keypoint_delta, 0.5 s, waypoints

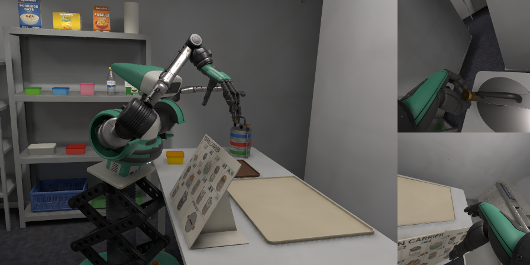R 79 142 1130, 0 100 0, 92 0 -39, 96, tips 15 -12 123, 21 106 124, 4 106 125, -13 107 122, -28 104 102. L 242 347 2042, 0 100 0, -56 0 -83, 23, tips 15 -28 125, 24 -68 125, 6 -66 126, -10 -40 66, -21 -39 59. Base. Camera 1312, 1 21 98, 100 -3 0

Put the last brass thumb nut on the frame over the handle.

R500500500 L500501499503500525497500477t502484496i499506499m500507497r500500497l501500498 B500500500
